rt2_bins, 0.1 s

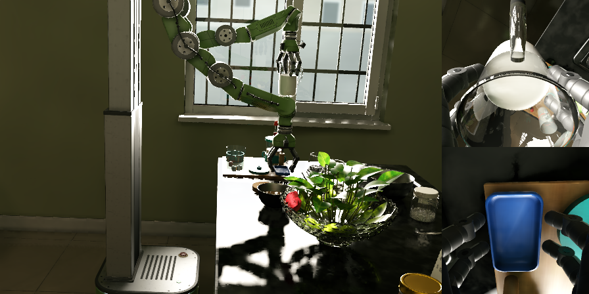R 562 -123 793, 0 -1 -100, -100 0 0, 63, tips 18 -39 146, 18 39 147, -18 39 146, -18 -39 147. L 605 205 1160, 2 0 -100, 49 -87 1, 65, tips 19 42 146, 18 -39 146, -18 -40 146, -18 43 146. Base. Camera 283 -2035 1354, 1 97 -24, 100 0 4

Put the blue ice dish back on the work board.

0 126 126 139 129 128 128 127 128 128 128 128 128 128 128 128 128 128 128 128 125 115 122 130 121 121 153 128 128 128 128 128 128 128 128 128 128 128 128 128 128 128
